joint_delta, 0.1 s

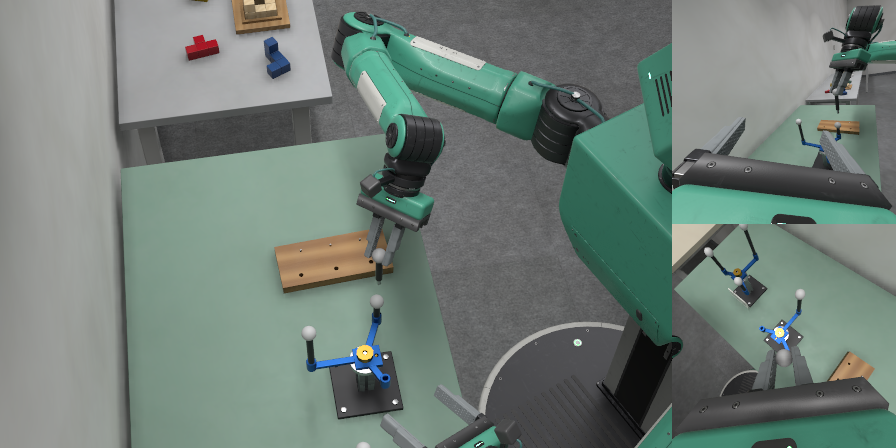R joints 96 59 -68 131 -91 86 45, 492 -196 1087, 46 25 -85, 48 -88 0, 22. L joints 43 8 0 108 84 -85 127, 605 93 1138, 24 -97 -7, -88 -18 -43, 110. Torso joints 553. Camera 1011 638 2488, -28 -53 -80, -87 50 -3

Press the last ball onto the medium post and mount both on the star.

R505407481465451516570478 L500500500500501500500500
